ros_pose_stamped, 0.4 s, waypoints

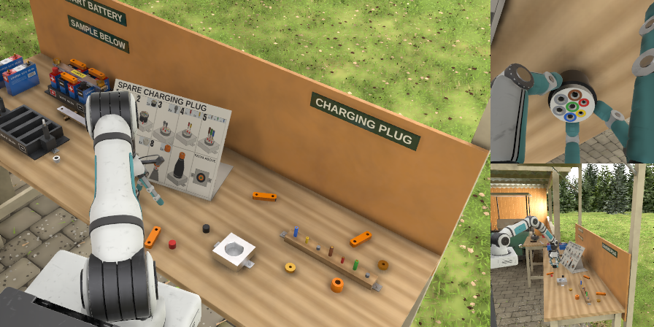R 622 330 55, 0 0 -100, -92 39 0, 51, tips 0 -32 146, 105 -34 137, 20 28 146, -20 28 146, -105 -34 137. Base. Camera -404 -348 1207, 73 22 -65, 33 -94 5
pose: {position: {x: 0.6225, y: 0.3303, z: 0.0554}, orientation: {x: -0.552, y: 0.834, z: -0.001, w: 0.002}}
gripper: {position: 0.0514}
thumb: {thumb_x: 0.0000, thumb_y: -0.0321, thumb_z: 0.1460}
index: {index_x: 0.1046, index_y: -0.0339, index_z: 0.1366}
middle: {middle_x: 0.0199, middle_y: 0.0280, middle_z: 0.1461}
ring: {ring_x: -0.0202, ring_y: 0.0282, ring_z: 0.1463}
little: {little_x: -0.1046, little_y: -0.0339, little_z: 0.1366}
base: {forward: 0.0000, left: 0.0000, turn_left: 0.000}

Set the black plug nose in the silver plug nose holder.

pose: {position: {x: 0.6154, y: 0.2890, z: 0.0895}, orientation: {x: -0.387, y: 0.922, z: -0.002, w: 0.002}}
gripper: {position: 0.0367}
thumb: {thumb_x: 0.0000, thumb_y: -0.0162, thumb_z: 0.1394}
index: {index_x: 0.1012, index_y: -0.0325, index_z: 0.1393}
middle: {middle_x: 0.0117, middle_y: 0.0162, middle_z: 0.1413}
ring: {ring_x: -0.0124, ring_y: 0.0170, ring_z: 0.1417}
little: {little_x: -0.1017, little_y: -0.0331, little_z: 0.1386}
